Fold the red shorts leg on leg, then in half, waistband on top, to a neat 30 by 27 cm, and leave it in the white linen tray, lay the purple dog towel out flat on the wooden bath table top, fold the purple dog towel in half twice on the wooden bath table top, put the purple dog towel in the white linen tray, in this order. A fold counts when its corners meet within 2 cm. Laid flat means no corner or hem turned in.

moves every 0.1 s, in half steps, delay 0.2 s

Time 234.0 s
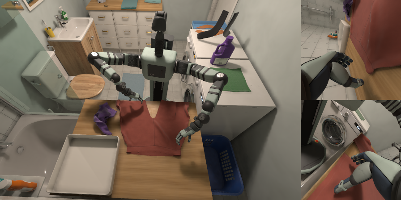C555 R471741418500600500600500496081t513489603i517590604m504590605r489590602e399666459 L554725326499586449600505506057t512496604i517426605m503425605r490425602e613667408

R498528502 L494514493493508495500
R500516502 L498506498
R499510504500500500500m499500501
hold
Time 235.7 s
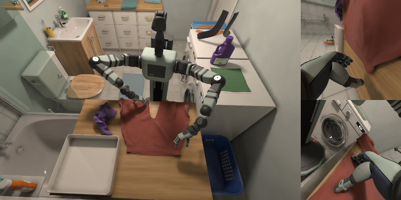C555 R479747419502600499600498496081t513490603i518590604m503588606r489590602e402668452 L552729323498583444600500497057t512496604i517426605m503425605r490425602e610668406

hold
Rm501503500
hold
Rt499500500 L500500502
Re499514494
Re495528495
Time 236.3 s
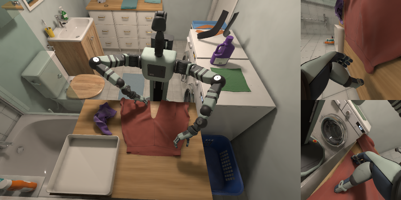C555 R481748419502600499600498496081t513490603i518590604m503590605r489590602e403667451 L552729323498583444600500497057t512496604i517426605m503425605r490425602e610668406

Re495532495
Re495534495 Le499508496
R499504504t500501500i499495501m501499500r500499500e495532497
R501492504t500504501i499492501m500495500r500495500e498514498
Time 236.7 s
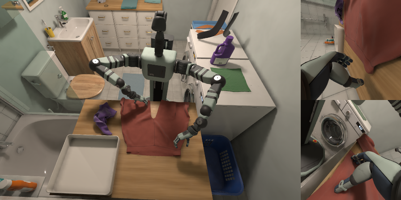C555 R481748419502600499600498496081t512490603i518590604m503590605r489590602e401674451 L552729323498583444600500497057t512496604i517426605m503425605r490425602e611669406

R501476504t500508501i500489501m500491500r500492500e502494500
R504458501t500510501i500489500m500489500r500490500e504478501
R508448500498500502500t500511500i500489500m500488500r500490500e506472501
R523450501t500511500i500495500m500489500r500489500
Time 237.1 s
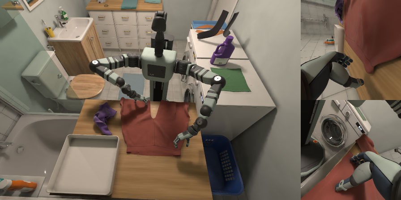C555 R481743419501600500600499496070t513497605i518578605m503582605r489582602e400674452 L552729323498583444600500497057t512496604i517426605m503425605r490425602e611669406

R539456499t500504500i500495500m500495500r500495500
R558460495t500504500m500495500r500495500
R576464493t500507500i500495500m500498500
R590468492t501526496i500487499m500493499
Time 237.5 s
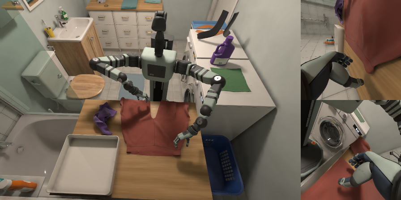C555 R489733418500600500600500496053t513506605i517570605m503573605r489573602e405667447 L552729323498583444600500497057t512496604i517426605m503425605r490425602e611669406

R597474492t500501500i500501500m500499500e573476432
R599480494t500495500i500504500e579484435
R599484494e583486440
R593490495t500494500
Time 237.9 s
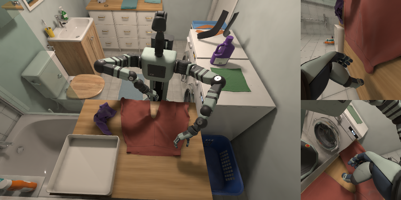C555 R511727417500600500600501496041t513515604i517567605m503569605r489570602e422661433 L552730323498583444600500497057t512496604i517426605m503425605r490425602e611669406

R588496498
R586498499
R584498499
R584500497e583504475
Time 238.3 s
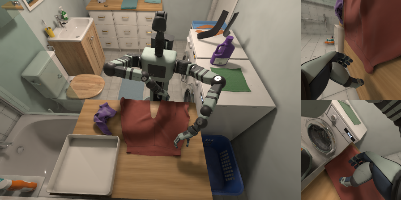C555 R531726416500600500600500496048t513509604i517570605m503570605r489570602e441658424 L552730323498583444600500497057t512496604i517426605m503425605r490425602e611669406

R584500497e581506479
R584498499e583506485
R584498499
R582504500
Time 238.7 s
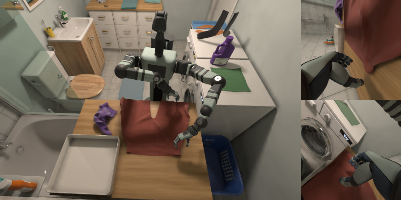C555 R550726415500600500600500496048t513509604i517570605m503570605r489570602e459658419 L552729323498583444600500497057t512496604i517426605m503425605r490425602e611669406

R580508498
R570518500
R560524501
R546522502e547532498
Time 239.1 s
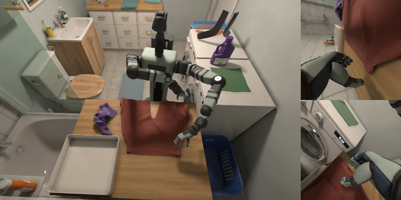C555 R566727414500600501600500496048t513509604i517570605m503570605r489570602e473659419 L552730323498583444600500497057t512496604i517426605m503425605r490425602e611669406

R531516503e529538493
R515508503e518524496
Re506508499
hold
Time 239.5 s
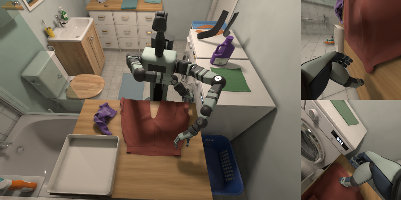C555 R576732414500600501600500496048t513509604i517570605m503570605r489570602e484666419 L552730323498583444600500497057t512496604i517426605m503425605r490425602e611669406

hold
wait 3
R497500503
hold
hold
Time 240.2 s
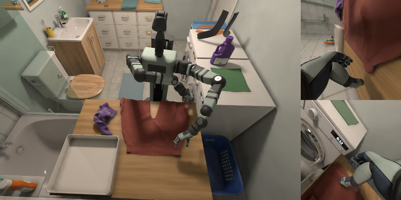C555 R576732415500600500600500496048t513509604i517570605m503570605r489570602e484666419 L552730323498583444600500497057t512496604i517426605m503425605r490425602e611669406

hold
B500500504
B500500515
B500500527
B500500529
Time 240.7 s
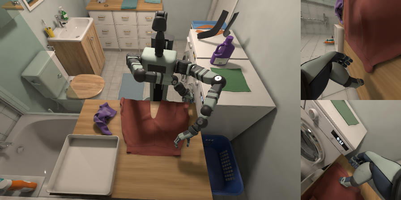C555 R577732416500600500600500498048t513509604i517570605m503570605r489570602e486666418 L555730323499583444600500499057t512496604i517426605m503425605r490425602e612669408

B500500518
hold
hold
R496498501 L494498501500500498500
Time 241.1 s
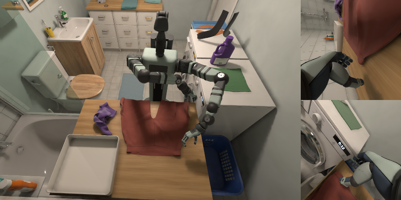C555 R582732419500600500600500504048t513509604i517570605m503570605r489570602e490666417 L565730326502583444600501504057t512496604i517426605m503425605r490425602e617669413

hold
hold
hold
hold
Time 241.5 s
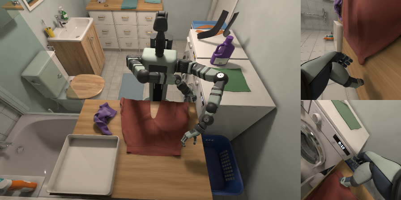C555 R581732419500600500600500504048t513509604i517570605m503570605r489570602e490666417 L564730326502583444600500504057t512496604i517426605m503425605r490425602e617669413

hold
R498500500 L490500501
R500502498500502500500 L482502499500502500500
R499506494 L473504496500504500500
R497510490500504500500 L467508495500504500500
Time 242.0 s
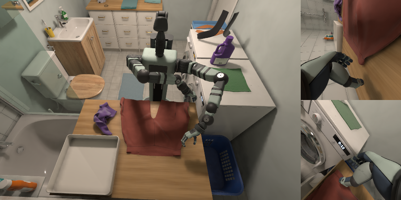C555 R581732419500600500600500504048t513509604i517570605m503570605r489570602e490666417 L564730326502583444600500504057t512496604i517426605m503425605r490425602e616669413

R497512490500506500500 L461514494500504500500
R499514490500506500500 L460518492500504500500
R499518492498504500500 L466518491498506500500
R499520494498504498500 L474522492498506500500
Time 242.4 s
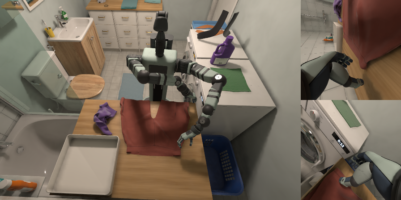C555 R581735416500600501600500500048t513509604i517570605m503570605r489570602e490668416 L556733324500583444600500501057t512496604i517426605m503425605r490425602e610670408

R498520498500504498500 L485524492500504500500
R498522502500504500500 L491526493500504500500
R498524502 L497530494
R498526502 L499532494
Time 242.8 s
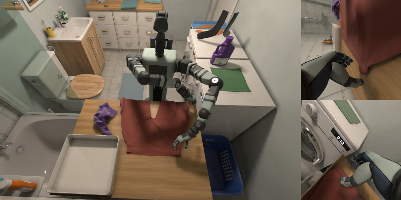C555 R581740415500600500600500497048t513509604i517570605m503570605r489570602e491670416 L551738321498583444600500497057t512496604i517426605m503425605r490425602e606673405

R498526502 L499534494
R498524502e503526495 L499532496
R498518502e499528494 L498524498
R498512502 L498516498
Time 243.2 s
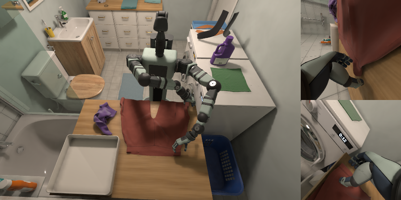C555 R581746415500600500600500496048t513509604i517570605m503570605r489570602e491674415 L551746319498583444600500496057t512496604i517426605m503425605r490425602e604678403

R498506502 L498506500
hold
hold
L500504502i502499500
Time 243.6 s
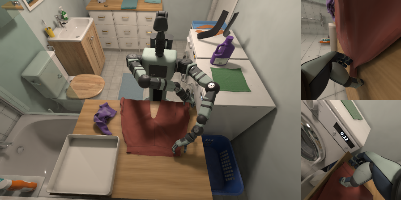C555 R581747415500600500600500496049t512508604i517570605m503570605r489570602e491676414 L551748319497582443600500496057t512496604i517426605m503425605r490425602e604679402

Rt501503500i500498500m500498500r500498500 Lt500498500i501502500m500502500r500502500
Rt501506500i500495500m500495500r500495500 Lt500495500i501506500m500505500r500506500
R498502500r500495500 L500502502t500495500
Ri500495500m500495500r500495500 Lt500495500i501506500m500505500r500505500
Rt500505500i500495500m500495500r500495500 Lt500495500i501506500m500505500r500505500
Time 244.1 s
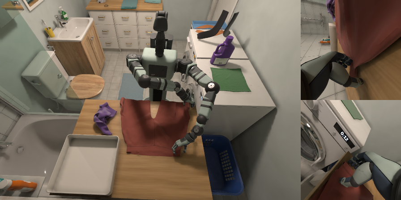C555 R581747415500600500600500496044t512510604i517566605m503566605r489567602e491676415 L551748319497582443600501496050t513492604i517429605m503429605r490430602e604679402

R498502502t500505500i500495500m500495500r500495500 Lt500495500i501506500m500505500r500505500
Ri500495500m500495500r500495500 Lt500496500m500505500r500505500
Rt500505500i500496500m500495500r500495500 Lt500496500i501505500m500505500r500505500
Rt500505500i500496500m500495500r500495500 Lt500496500i500505500m500505500r500504500
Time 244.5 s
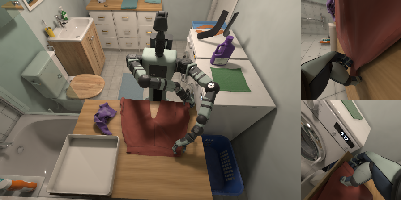C555 R581747415500600500600500496036t512512604i517560605m503561605r489561602e491676415 L551748319497582443600501496040t513487604i517432605m503435605r490435602e604679402

Rt500505500i500496500m500495500r500495500 Lt500496500m500505500r500504500
Rt501506500i500496500m500495500r500495500 Lt500496500i500505500m500505500r500504500
Ri500496500m500495500r500494500 Lt500496500m500505500r500504500
Rt501506500i500496500m500495500r500494500 Lt500496500i501504500m500505500r500504500
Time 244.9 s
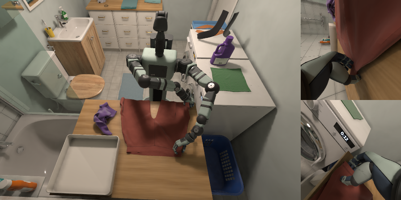C555 R581747415500600500600500496029t512513604i517555605m503555605r489555602e491676415 L551748319497582443600501496032t513483604i517435605m503441605r490441602e604679402

Rt501507500i500495500m500495500r500494500 Lt500496500i501505500m500505500r500504500
Ri500495500m500495500r500494500 Lt500496500m500505500r500504500
Rt500503500i500495500m500494500r500494500 Lt500496500m500505500r500504500
Ri500495500m500494500r500494500 Lt500496500i501505500m500505500r500504500
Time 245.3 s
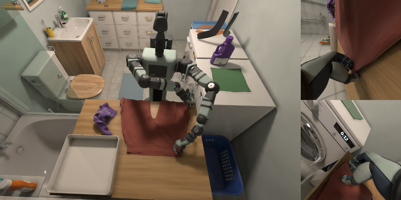C555 R581747415500600500600500496022t512515605i517550605m503550606r489548603e491676415 L551748319497582443600501496023t513478605i517437605m503447605r490445602e604679402

Ri500495500m500494500r500494499 Lt500496500m500505500r500504500
Ri500494500m500494500r500494499 Lt500495500i500505500m500505500r500504500
Ri500494499m500493499 Lt500495500i500506500m500505500r500504500
Ri500493499 Lt500495500i500506500m500506500r500504500
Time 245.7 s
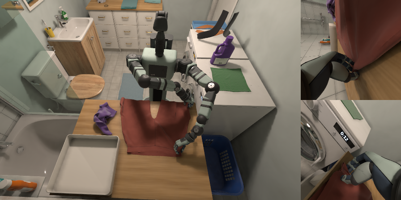C555 R581747415500600500600500496017t512515605i517545606m503543606r489540602e491676415 L551748319497582443600501496015t513474605i517439606m503453606r490450602e604679402

Rt501515498i500494498m500496498 Lt500495500i501507500m500506500r500504500
Rt503532490i499486493m501492495 Lt500494500i501508500m500506500r500504500
Rt506546479i497478487m502487492 Lt499494499i501508499m500505499r500504500
Rt507543476i497478486m502486492 Lt499493499i500509499r500505500
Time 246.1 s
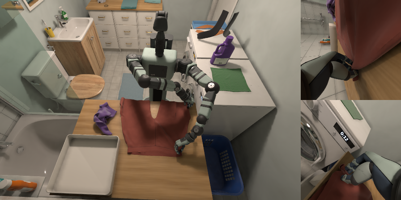C555 R581747415500600500600500496003t512523604i517537604m503539605r489538602e491676415 L550748319497582443600501496006t513470605i517444606m503458607r490455602e604679402

Lt499492499i500506499r500505500
Rt507540476i497477485m502487492 Lt501483493i500511496m501507496
Rt507541475 Lt504466482i499521491m502512493r500503500
Ri496476484 Lt506456469i499528486m503517490
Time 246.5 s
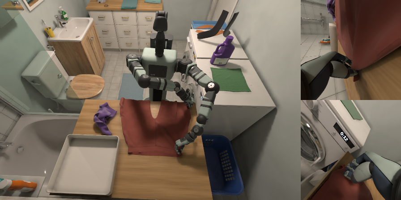C555 R581747415500600500600500496000t512527603i518538604m504538605r489538602e491676414 L550748319497582443600501496001t513467606i518448606m502458607r490460602e604679402

Lt506459470
Rt507541475
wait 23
R496500503 L501500504
R494492503 L499496504
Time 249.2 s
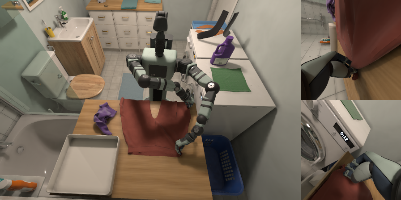C555 R581747415500600500600500496000t512527603i518538604m503538605r489538602e491676414 L551748319497582443600500496000t514464604i517451605m503460607r490462602e604679402

R492482503t507541475 L496488503
R490470503 L494480503
R486462504m502487491 L490474503
R484460502 L490472503
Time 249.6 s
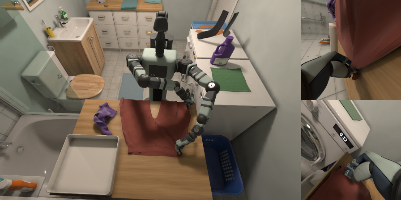C555 R580743415500600500600500496000t512528603i518539604m503538606r489538602e490673414 L550746319498583444600500496000t514464604i517451605m503460607r490462602e604677402

R484460502 L490472503
R484458502 L488472504
R482458505 L488474504e496496499
R482460503 L488474502
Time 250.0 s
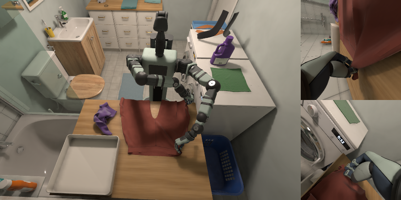C555 R577735415500600500600500496000t512529603i518539604m503538606r489538602e486667415 L548740319498583444600500496000t515464604i517451605m503460607r490462602e603674403

R480460503e480486499 L488474502
R480462503 L486474504
R481466505 L486478504
R482470505 L488482504
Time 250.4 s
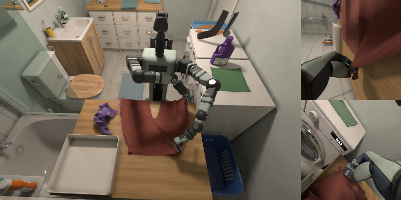C555 R573726415500600500600500496000t512529603i518539604m503538606r489538602e481663415 L546735319498583444600500496000t515464604i517451605m503460607r490462602e603672403

R486476504 L490486503
R490484503 L492490501
R494492503
L498496502
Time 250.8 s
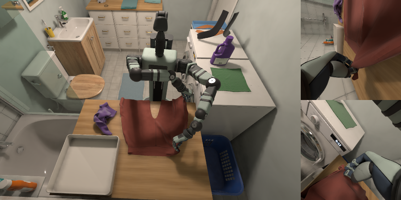C555 R570721415500600500600500496000t512529603i518539604m503538606r489538602e478660415 L544732319498583444600500496000t515464604i517451605m503460607r490462602e602671403

hold
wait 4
R498498502 L496498503
hold
hold
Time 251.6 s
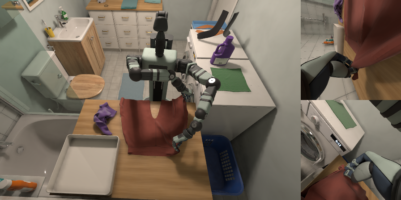C555 R570721415500600500600500496000t512529603i518539604m503538606r489538602e478660415 L544732319498583444600500496000t515464604i517451605m503460607r490462602e602670403

hold
R494490503 L494492503
R488480502 L490486503
R478468503 L486478504
R472460504 L482474505
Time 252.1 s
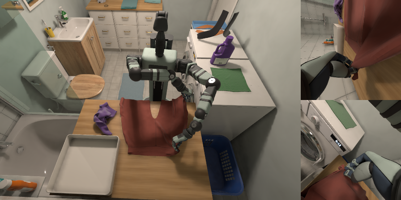C555 R570719415500600500600500496000t512529603i518539604m503538606r489538602e477659416 L543731319498583444600500496000t515464604i517451605m503460607r490462602e601670403

R468454505 L476470504
R462450506 L472468504
R458450506 L472466504
R458452504e461484508 L472470504
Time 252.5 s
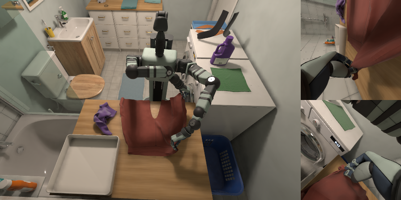C555 R563710416500600500600500496000t512529603i518539604m503538606r489538602e470653418 L539726319498583444600500496000t515464604i517451605m503460607r490462602e599666403

R458456504e461488508 L470472504
R456460505e459486510 L470474502
R452464505e457488511 L468478505
R453468507 L468482505
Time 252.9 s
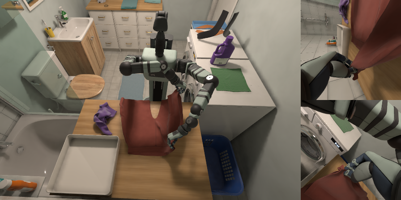C555 R554700416500600500600500496000t512529603i518539604m503538606r489538602e460649420 L533719319498582444600500496000t515464604i517451605m503460607r490462602e595663402

R451472507 L468482505
R448472506 L468482505
R446474506 L466484505
R442474507 L464484503
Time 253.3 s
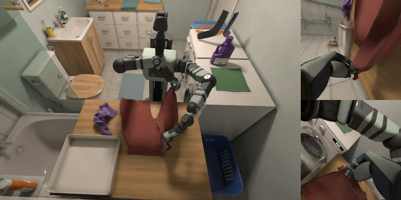C555 R544694417500600500600500497000t512529603i518539604m503538606r489538602e450647423 L526716320498583444600500496000t515464604i517451605m503460607r490462602e590661401

R440476507 L462486504
R440478507e450506518 L464486505e471504492
R440480507e450510518 L464488505
R440482507 L464490505
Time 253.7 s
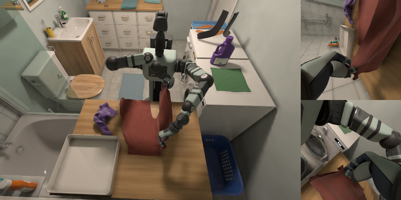C555 R531688418500600500600500497000t512529603i518539604m503538606r489538602e438647427 L518713320498583444600500496000t515464604i517451605m503460607r490462602e585660400

R438486507 L464490505
R438488507 L462492506
R440492507 L464494503
R440496507 L466498505
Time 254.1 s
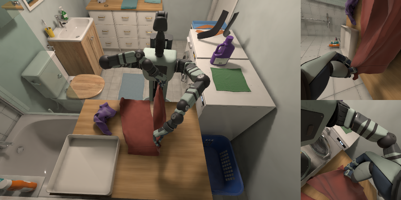C555 R517685419500600500600500497000t512529603i518539604m503538606r489538602e426649433 L511711321498582443600500496000t515464604i517451605m503460607r490462602e579660400

R440500507 L468500505
R442504507e459522526 L468504505
R442506507e461524526 L466506505
R442508507e462522530 L468506505
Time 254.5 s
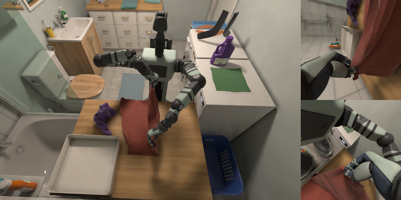C555 R504685419501600499600499497000t512529603i518539604m503538606r489538602e416653440 L503711321498582443600500496000t515464604i517451605m503460607r490462602e572660399

R449510508e466520529 L472506504
R456510507 L476506504
R468508505 L484506504
R479506505 L490504503
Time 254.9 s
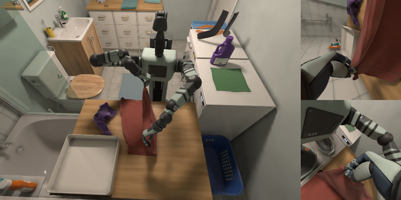C555 R492687420501600499600499497000t512529603i518539604m503538606r489538602e408657447 L496713321498582443600500496000t515464604i517451605m503460607r490462602e567662398

R490502503 L496502503
R500500502500502502500
R504498501
hold
